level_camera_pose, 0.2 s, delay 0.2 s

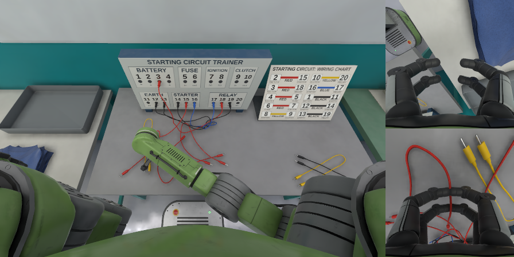R -140 732 254, 6 99 10, -84 0 54, 0, tips 18 -4 129, 18 5 130, -18 5 131, -18 -5 130. L -640 618 154, 4 100 6, -89 1 45, 33, tips 19 25 131, 18 -24 131, -18 -24 131, -18 24 131. Base. Head 0 60. Camera 1594, 0 87 50, 100 0 0
R465683313506599510416500554000t500500500i500500500m500500500r500500500 L340654288504600506411501545033t500500500i500500500m500500500r500500500 B500500500 E500500

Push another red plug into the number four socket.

R463684303504600507416500554000t500516487i500474478m500473476r500527476
